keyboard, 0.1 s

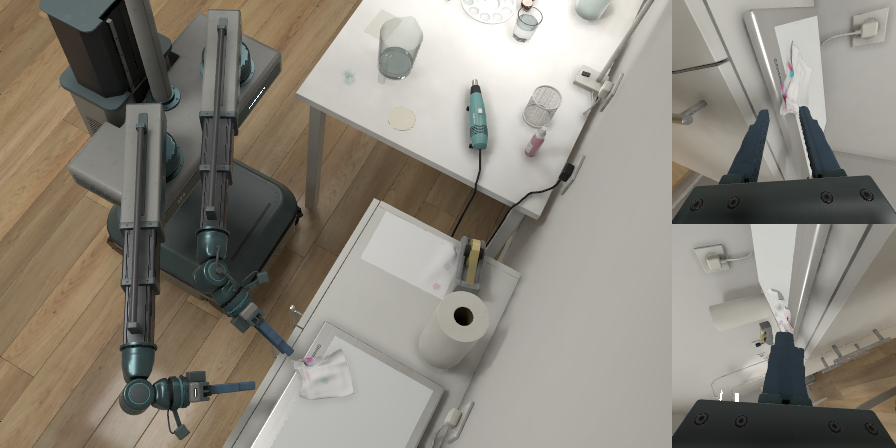R -93 1547 333, 93 33 18, -37 90 23, 0. L -18 1574 423, 70 45 -55, 30 -89 -34, 38. Camera 2423, 6 90 42, 100 -6 0

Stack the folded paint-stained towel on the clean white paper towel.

L> a1 f1 q1
